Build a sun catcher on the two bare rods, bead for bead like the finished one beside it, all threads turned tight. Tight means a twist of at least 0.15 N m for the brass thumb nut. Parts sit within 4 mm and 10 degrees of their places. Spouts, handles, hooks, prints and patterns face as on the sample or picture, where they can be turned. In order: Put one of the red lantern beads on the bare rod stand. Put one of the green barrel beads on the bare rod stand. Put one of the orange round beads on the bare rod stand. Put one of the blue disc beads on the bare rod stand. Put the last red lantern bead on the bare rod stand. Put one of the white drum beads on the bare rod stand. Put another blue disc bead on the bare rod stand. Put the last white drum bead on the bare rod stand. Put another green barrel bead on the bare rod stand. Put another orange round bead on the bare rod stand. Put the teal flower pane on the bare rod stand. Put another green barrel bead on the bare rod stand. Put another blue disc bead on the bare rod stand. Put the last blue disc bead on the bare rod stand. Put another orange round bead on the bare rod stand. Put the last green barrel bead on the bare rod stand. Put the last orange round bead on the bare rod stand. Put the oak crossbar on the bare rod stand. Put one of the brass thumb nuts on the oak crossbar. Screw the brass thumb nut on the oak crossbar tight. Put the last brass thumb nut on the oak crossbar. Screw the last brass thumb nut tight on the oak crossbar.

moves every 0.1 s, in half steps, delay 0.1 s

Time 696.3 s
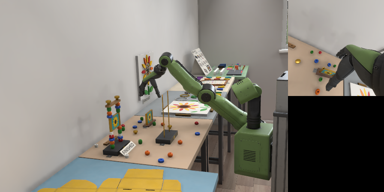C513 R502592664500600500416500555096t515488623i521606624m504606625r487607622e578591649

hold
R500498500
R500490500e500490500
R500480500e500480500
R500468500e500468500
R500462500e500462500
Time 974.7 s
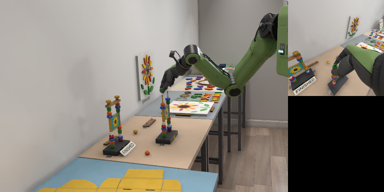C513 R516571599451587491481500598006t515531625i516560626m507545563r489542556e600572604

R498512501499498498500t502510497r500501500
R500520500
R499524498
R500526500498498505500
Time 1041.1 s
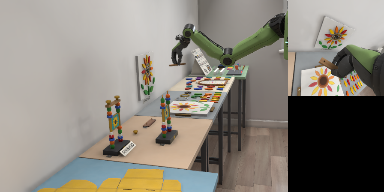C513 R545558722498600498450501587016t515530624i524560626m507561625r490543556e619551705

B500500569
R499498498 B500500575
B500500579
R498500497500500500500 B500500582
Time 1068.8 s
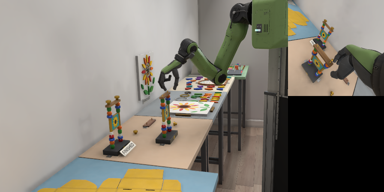C513 R523575624500600500400500501032t515523624i524570625m507570625r490540566e592569664

R469500481500494500500
R500500479500490500500
R515498482500490500500
R514498480500488500500
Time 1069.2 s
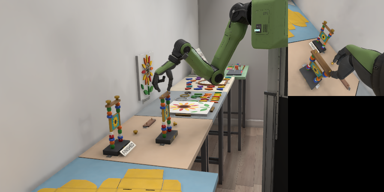C513 R520575620500600500400500496032t515523624i524570625m507570625r490540566e591568660

R505500476500488500500
R492500474500488500500
R493500476500490500500
R534500474500484500500
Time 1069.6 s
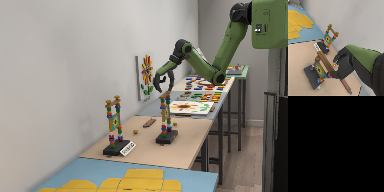C513 R519575616500600501401500488032t515523624i524570625m507570625r490540566e591569656

R573500475498478501500
R565500493
R529500511500500500500
R494502517502510499500
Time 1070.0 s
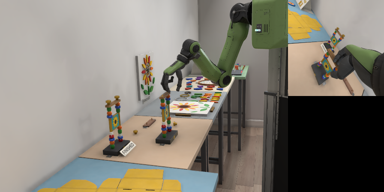C513 R530575615500600500402500480032t515523624i524570625m507570625r490540566e598572656

R479502519499512498500
R479500532500518500500
R491500544500524500500
R506500543500520500500
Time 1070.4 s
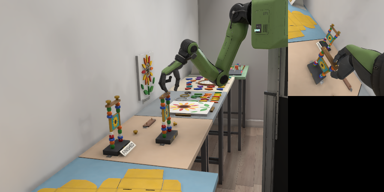C513 R527575621500600500400500493032t515523624i524570625m507570625r490540566e596570662

R509500529500512500500
R477500515500510500500
R440500504500512500500
R441500489500504500500
